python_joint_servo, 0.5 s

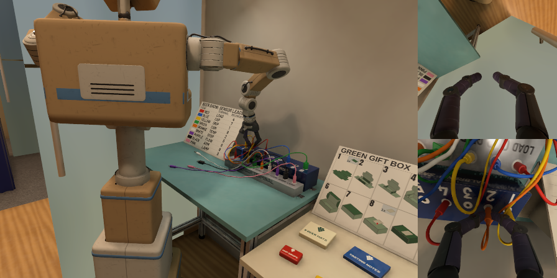R joints 87 64 -121 96 -51 -22 72, 388 -506 954, 24 -22 -95, 67 74 0, 6, tips 0 -10 145, 0 12 146. L joints 120 17 -115 136 -72 -5 130, 342 199 1130, 33 10 -94, -27 96 1, 20, tips 0 18 146, 0 -18 147. Torso joints 666. Base. Camera -833 -297 1352, 96 2 -29, 3 -100 3
right.servo_j([1.525, 1.110, -2.107, 1.667, -0.889, -0.393, 1.251])
right.gripper.move(0.006)
right.move_thumb(0.000, -0.010, 0.145)
right.move_index(0.000, 0.012, 0.146)
left.servo_j([2.103, 0.302, -2.001, 2.368, -1.264, -0.087, 2.266])
left.gripper.move(0.020)
left.move_thumb(0.000, 0.018, 0.146)
left.move_index(0.000, -0.018, 0.147)
torso.move(0.666)
base.move(0.000, 0.000, 0.000)

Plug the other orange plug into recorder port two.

right.servo_j([1.501, 1.100, -2.109, 1.647, -0.862, -0.393, 1.241])
right.gripper.move(0.000)
right.move_thumb(0.000, 0.018, 0.128)
right.move_index(0.000, -0.030, 0.117)
left.servo_j([2.102, 0.300, -2.001, 2.363, -1.264, -0.086, 2.263])
left.gripper.move(0.021)
left.move_thumb(0.000, 0.019, 0.146)
left.move_index(0.000, -0.019, 0.146)
